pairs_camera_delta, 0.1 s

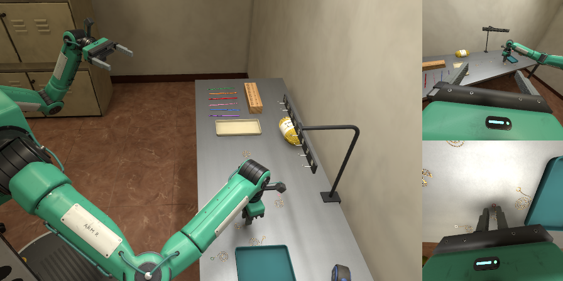R 116 253 973, -1 75 66, 31 63 -71, 17. L -338 -296 1099, 86 45 -24, -49 59 -65, 110. Camera 865, 0 -75 -66

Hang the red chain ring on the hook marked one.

R: position x=+0 y=+9 z=+4 | L: position x=+0 y=+0 z=+0 rotation rx=+0.0 ry=+0.0 rz=-0.1
